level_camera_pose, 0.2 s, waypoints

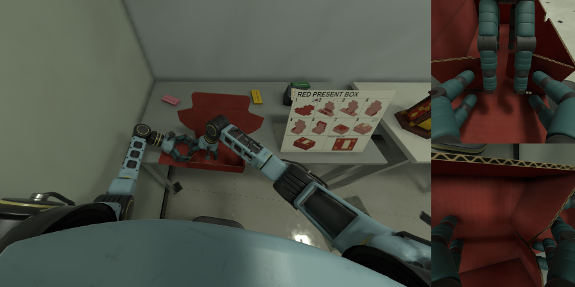R -61 616 337, -31 95 3, -95 -31 6, 112, tips 18 -67 130, 19 65 131, -19 65 131, -19 -66 131. L -126 611 343, 85 53 -6, -7 0 -100, 74, tips 19 45 130, 19 -45 132, -19 -46 131, -19 45 131. Base. Head 8 58. Camera 1432, 0 85 53, 100 0 0
R485654334469595503405469506112t500500500i500500500m500500500r500500500 L468653336585553494493500400074t500500500i500500500m500500500r500500500 B500500500 E500500

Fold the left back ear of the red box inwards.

R485656334466594503406466507111t500503501r500496498 L466652336585553494493500400076t499502500i500500499m500500499
